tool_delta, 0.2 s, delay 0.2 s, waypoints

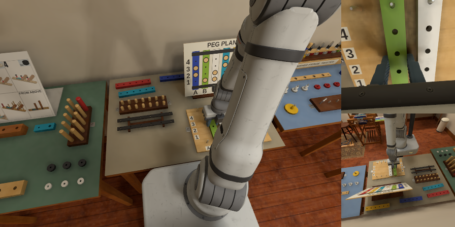R 191 659 385, 0 100 1, 99 0 16, 29. Base. Camera 675, 0 83 55, 100 0 0

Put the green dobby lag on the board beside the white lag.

R500500500500500501508
